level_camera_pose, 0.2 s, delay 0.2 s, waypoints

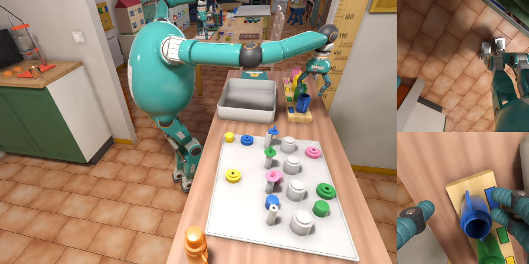R 470 467 868, -1 100 0, -86 -1 51, 57, tips 0 -38 145, 12 36 146, -12 36 146. L 10 376 1612, 0 100 -1, 30 0 -95, 126, tips 0 75 145, 12 -74 147, -12 -74 147. Base. Camera 1475, -4 61 79, 100 6 0
R618617467499600500414499551057t500500500i500500500m500500500 L502594653500600499530500405126t500500500i500500500m500500500 B500500500

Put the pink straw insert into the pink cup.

R617617467499600501414499551058 L502594653500600500530500405126 B470464383
